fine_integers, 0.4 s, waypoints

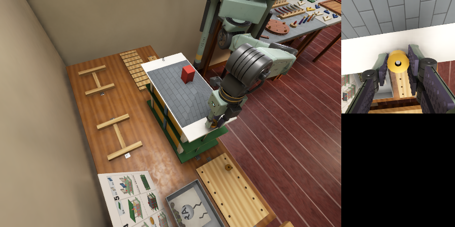R 810 -51 303, 0 0 -100, -55 84 0, 27. Base. Camera 1119 -164 771, -54 -7 -84, -23 97 7
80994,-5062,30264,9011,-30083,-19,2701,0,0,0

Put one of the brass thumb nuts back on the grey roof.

81112,-4984,30164,-3228,-31240,-24,3719,22,7,0
